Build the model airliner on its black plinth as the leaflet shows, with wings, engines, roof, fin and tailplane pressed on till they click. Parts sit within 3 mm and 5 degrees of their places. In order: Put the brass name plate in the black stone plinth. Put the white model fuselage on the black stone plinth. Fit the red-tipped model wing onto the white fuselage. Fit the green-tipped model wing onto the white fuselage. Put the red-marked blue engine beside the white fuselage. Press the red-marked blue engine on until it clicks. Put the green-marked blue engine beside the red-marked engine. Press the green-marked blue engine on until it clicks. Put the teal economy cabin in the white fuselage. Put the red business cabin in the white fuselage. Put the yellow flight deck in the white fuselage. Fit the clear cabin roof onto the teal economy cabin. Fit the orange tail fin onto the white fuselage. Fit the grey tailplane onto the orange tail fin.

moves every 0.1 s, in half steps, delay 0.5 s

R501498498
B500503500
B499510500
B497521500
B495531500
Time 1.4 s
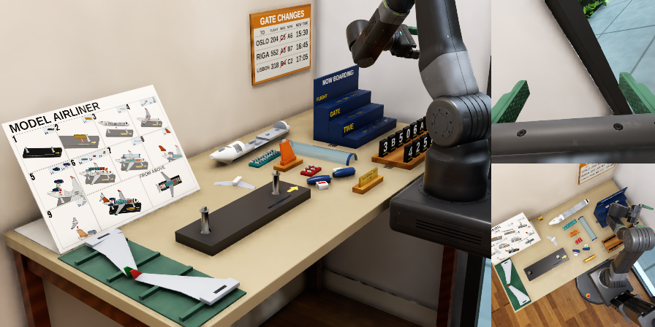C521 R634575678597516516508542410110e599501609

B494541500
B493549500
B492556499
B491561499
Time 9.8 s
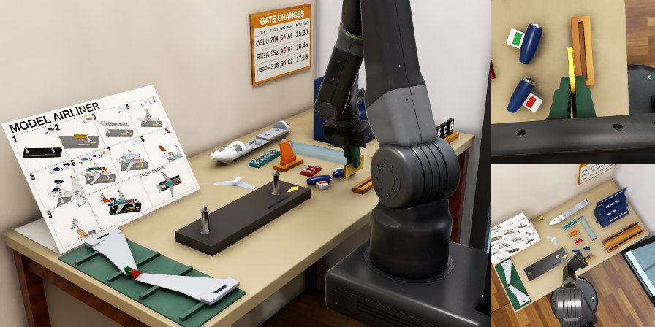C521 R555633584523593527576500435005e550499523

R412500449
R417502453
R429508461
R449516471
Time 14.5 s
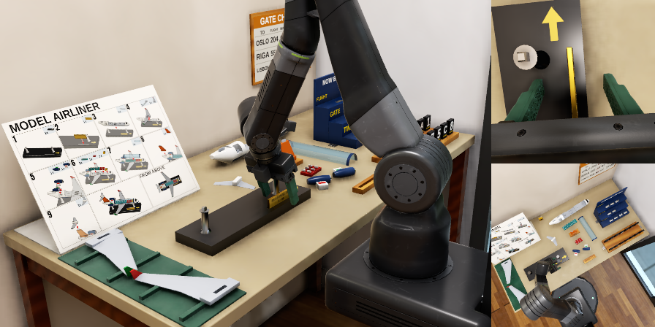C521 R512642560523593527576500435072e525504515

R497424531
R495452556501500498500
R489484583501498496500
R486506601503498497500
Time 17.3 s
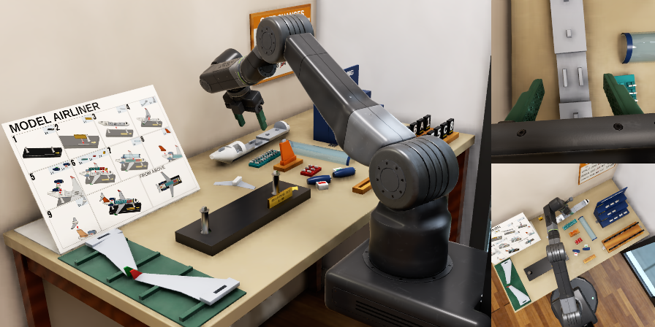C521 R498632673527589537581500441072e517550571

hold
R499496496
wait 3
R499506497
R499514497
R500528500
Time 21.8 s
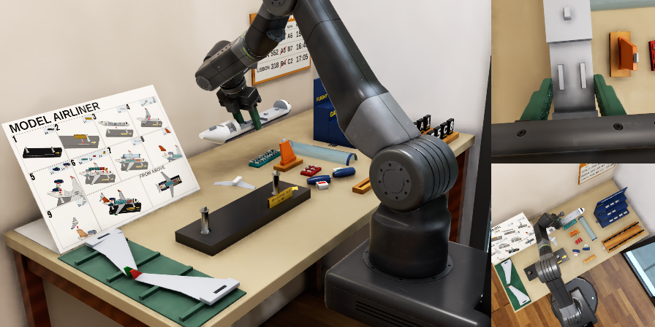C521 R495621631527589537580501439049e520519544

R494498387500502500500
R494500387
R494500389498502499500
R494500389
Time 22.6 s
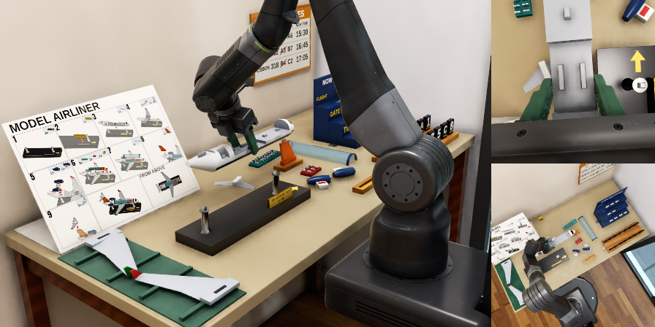C521 R492622584529589536578500438049e523506518

R495504421
R498506448
R499506474
R500502489
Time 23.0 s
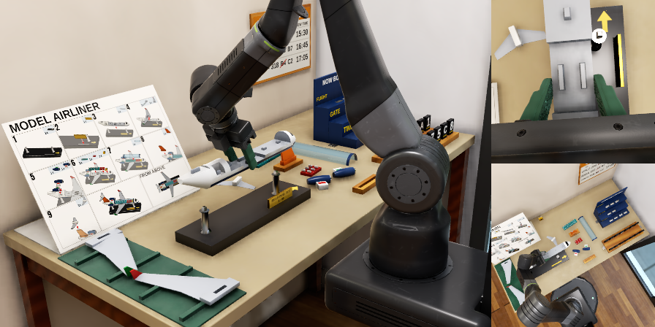C521 R491623561529589535577501436049e525502506

hold
hold
hold
R502498501
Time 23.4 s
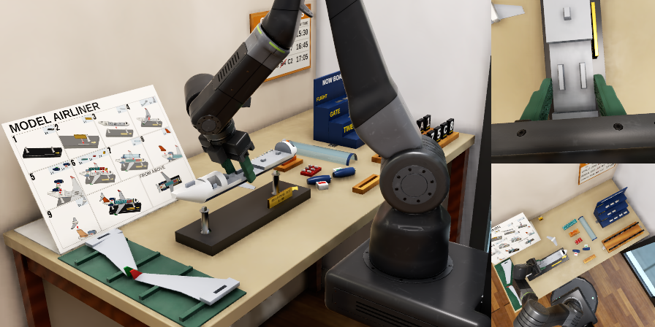C521 R490624549529589535577500436049e525502501

hold
R502500501
R504502501
R504504501
R502504501
R502506501
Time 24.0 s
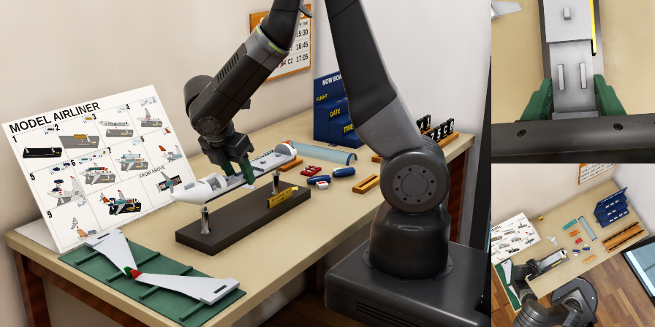C521 R490625548529589534576500436049e525502501

R503506499
R501508498
R501510498
R501510498
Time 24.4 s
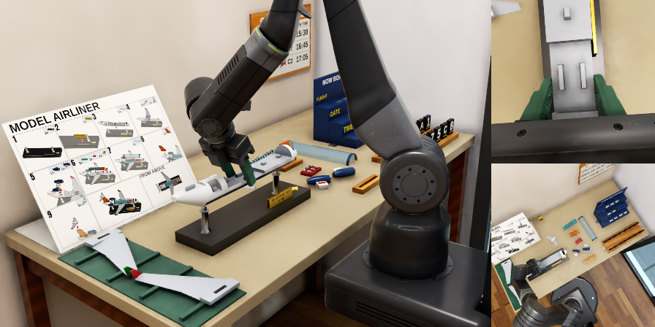C521 R490626549529589534577500436049e523502501

R503508499
hold
hold
R501496498500500500500
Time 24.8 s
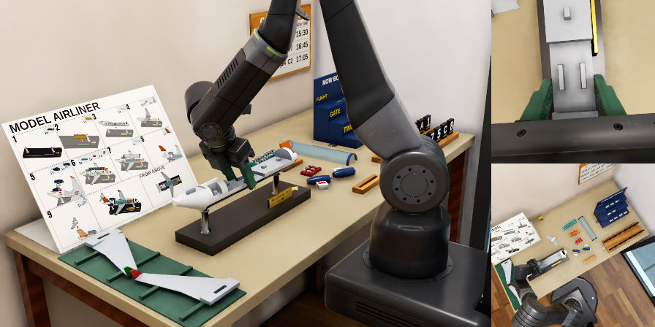C521 R490628549530589535576500436049e521503502

hold
hold
hold
hold
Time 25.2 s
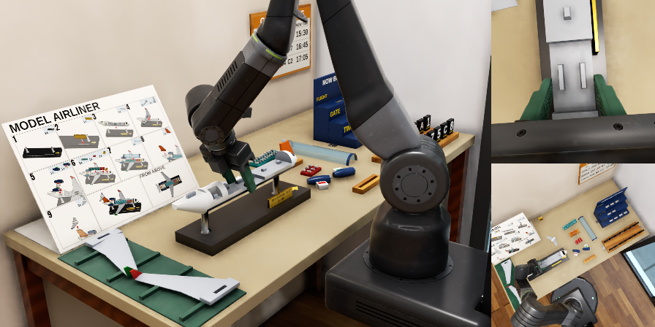C521 R490629549529589534577500436049e521503502

hold
hold
hold
R501496498500500500535
R503498499
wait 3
R502494501
R502486501
R502466501
R501442498
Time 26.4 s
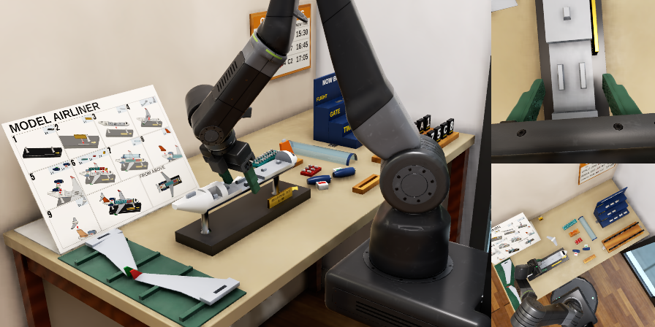C521 R490629549529589534577500436084e521503502

R498434487500506500500
R494440470499516502500
R486458444496528505500
R480476420493540506500
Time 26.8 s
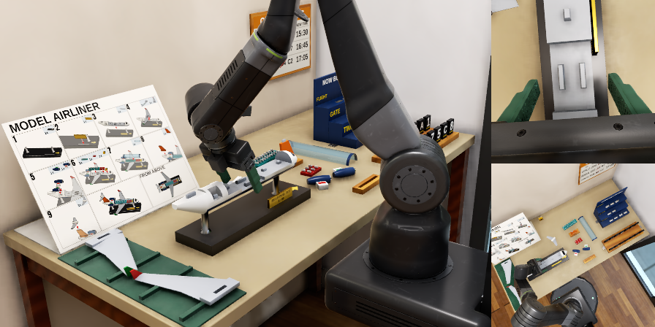C521 R490627549529589534577500436084e524502501

R474492403493550508500
R468500395494556511500
R468504390494556511500
R468504390494556511500
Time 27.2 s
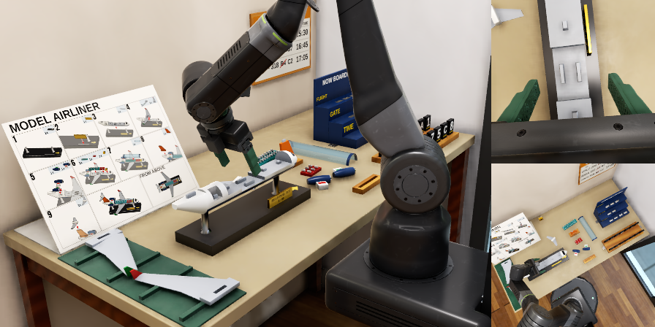C521 R489615545530590531571500430084e532498497

R468504390495558513500
R467504392495558513500
R467502392497558514500
R465502393500558513500
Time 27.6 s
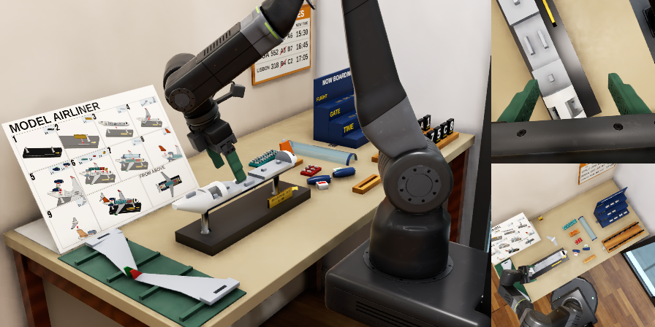C521 R483613524533593516541501409084e530499493

R468510401500554513500
R471520411500548511500
R478540432501536509500
R486564457500524506500
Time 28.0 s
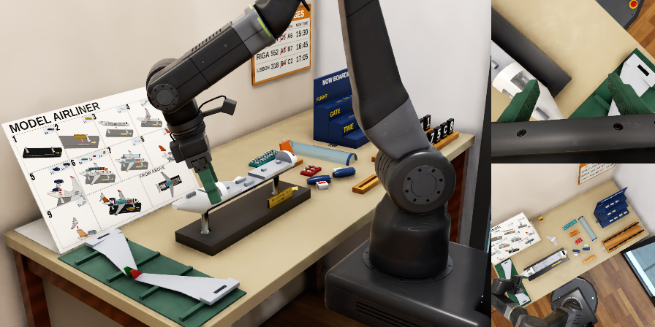C521 R475614501528596501501501400084e530499487

R492582480499514504500
R498586493
R500572500
R502548501
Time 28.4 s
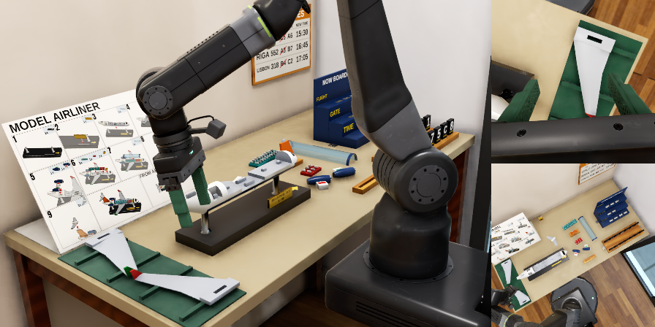C521 R468617481519598494465501406084e528500482

R504526501
R504510501
hold
hold
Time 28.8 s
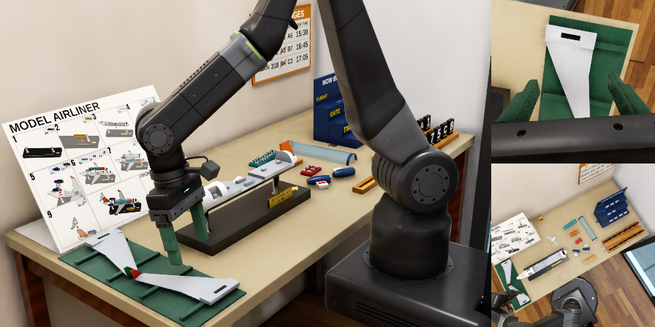C521 R467633477517598492457500410084e516506478

hold
hold
R501498503
hold
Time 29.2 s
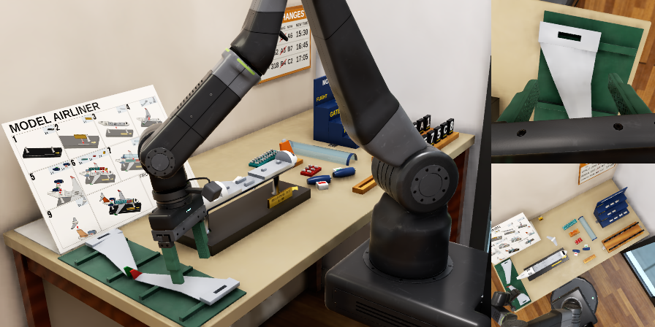C521 R467639477516598492457500410084e514507478

R503500503
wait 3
R500506500
R500514500
R501526503
R501536503
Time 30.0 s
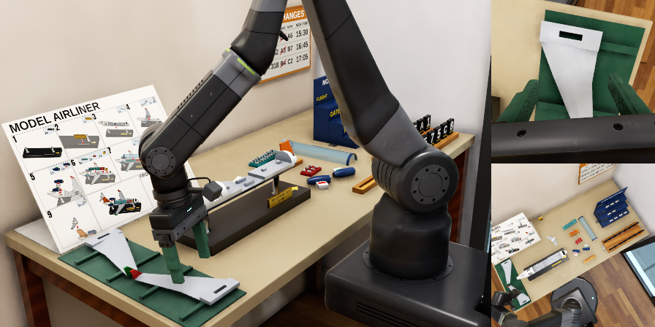C521 R467639477516598492457500410084e514507478

R501536503
R502530501
R502520501
R502510501
hold
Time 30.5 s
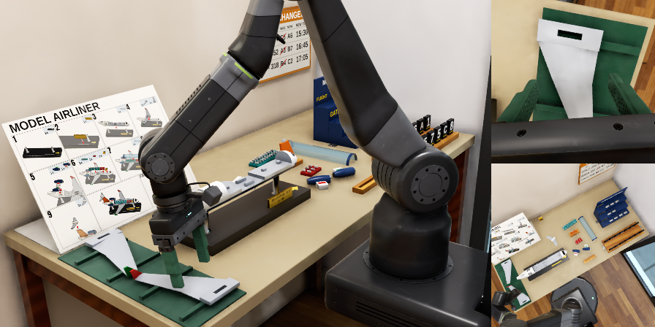C521 R467643477516598492457500410084e510510477

R502500501
hold
hold
R502498501500500500460
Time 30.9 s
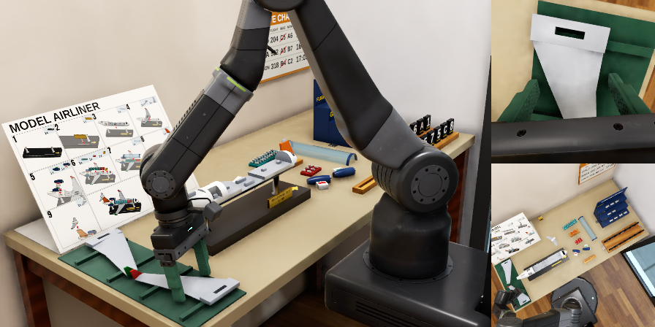C521 R467649477516598492457500410084e506512476

R502498501500500500460
R502498501500500500460
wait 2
R502500501500500500460
R502498501500500500490
R502486501500500500490
R502468501500500500490
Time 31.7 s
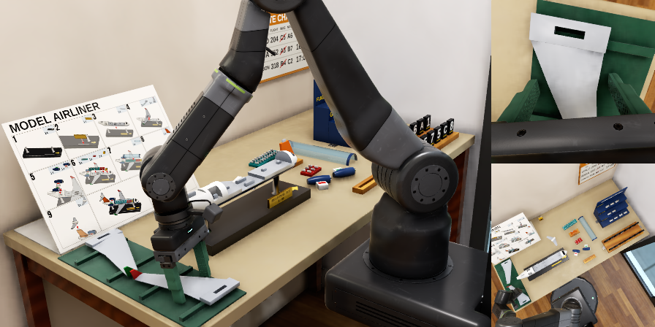C521 R467649477517598492457500410073e506513476

R502440501
R502416501
R502398501
R502394501
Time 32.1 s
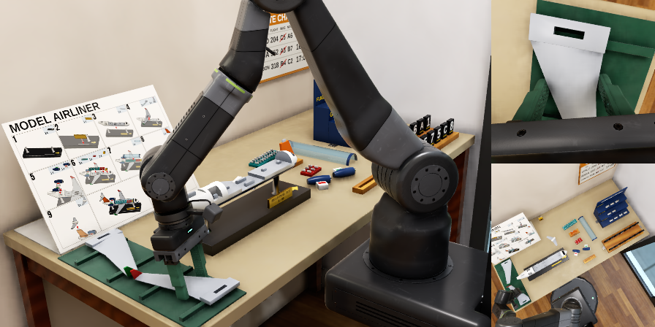C521 R467648477517598492457500410060e507512477

R504398508
R505410521
R508438548
R507464573
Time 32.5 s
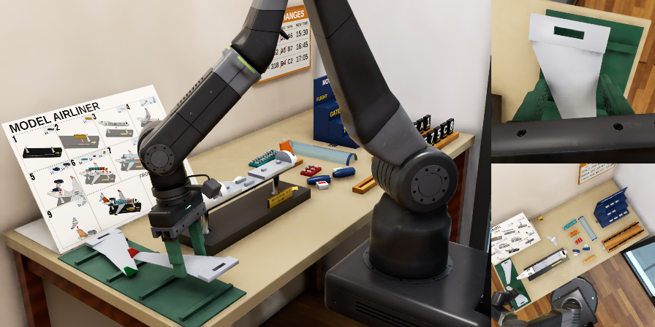C521 R466632477516598492457500410060e519505479

R510486595
R514498607
R516506612
R514508614
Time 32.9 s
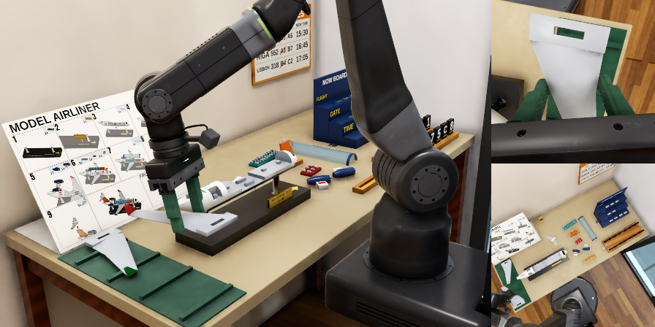C521 R467613482516598492457500410060e531499484

R514506614
R514506614
R514506612
R513506611
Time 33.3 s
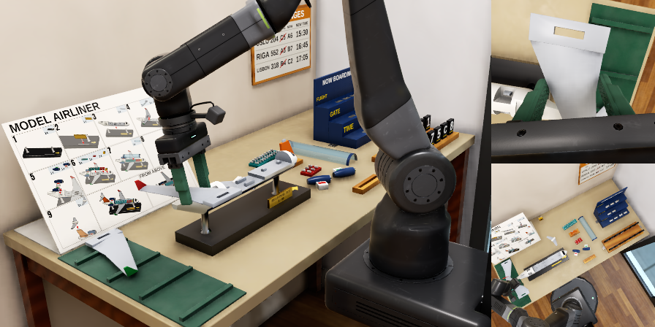C521 R470612504517598492457499410060e532498491

R512506613
R514508612
R512514600
R511522585
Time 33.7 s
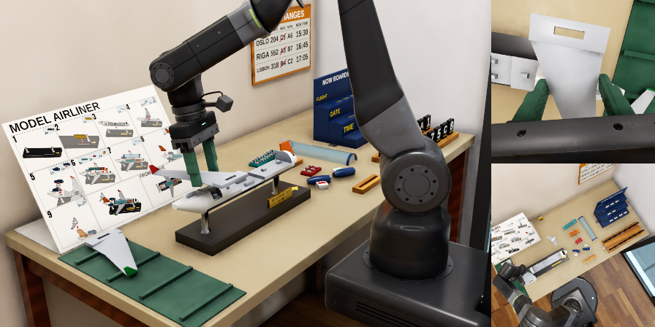C521 R473614527517598491457499410060e529500500

R507536558
R505544534
R502540513
R501526503
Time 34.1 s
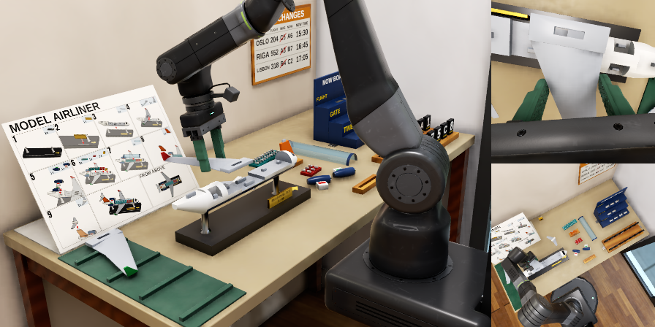C521 R475616551516598491457499410060e525503510

R503514499
hold
hold
hold
